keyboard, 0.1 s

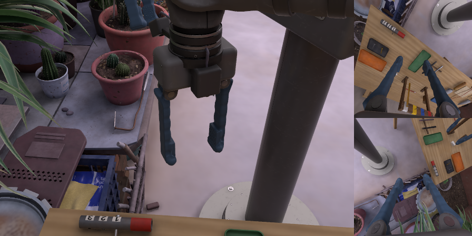R -68 344 679, 23 87 -43, -28 -36 -89, 60. L 22 396 375, 0 100 -10, 93 3 36, 60. Camera 637, 0 67 74, 100 0 0

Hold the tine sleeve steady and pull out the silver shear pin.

R> a2 f1 s6 k1 e5 l5 L> a14 f12 w1 k1 q8 j1
